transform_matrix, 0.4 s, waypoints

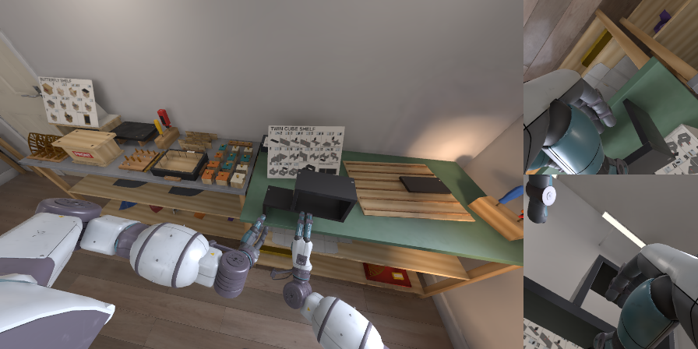R 515 -87 129, 100 -8 1, -1 0 100, 49, tips 21 23 153, 30 93 154, 6 93 155. L 472 72 131, 96 -29 -1, 1 0 100, 50, tips 21 -22 153, 30 -93 155, 6 -93 155. Base. Camera 129 14 756, 70 12 -71, 17 -99 0
right matrix: 0.084 -0.013 0.996 0.515 0.996 -0.002 -0.084 -0.087 0.003 1.000 0.013 0.129; gripper: 0.049; thumb: 0.021 0.023 0.153; index: 0.030 0.093 0.154; middle: 0.006 0.093 0.155
left matrix: 0.286 0.008 0.958 0.472 0.958 0.000 -0.286 0.072 -0.002 1.000 -0.008 0.131; gripper: 0.050; thumb: 0.021 -0.022 0.153; index: 0.030 -0.093 0.155; middle: 0.006 -0.093 0.155
base: 0.000 0.000 0.000

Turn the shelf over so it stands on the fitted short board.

right matrix: 0.084 -0.013 0.996 0.571 0.996 -0.002 -0.084 -0.096 0.003 1.000 0.013 0.128; gripper: 0.037; thumb: 0.022 0.029 0.153; index: 0.030 0.086 0.154; middle: 0.006 0.085 0.155
left index: 0.030 -0.093 0.154; middle: 0.006 -0.093 0.154
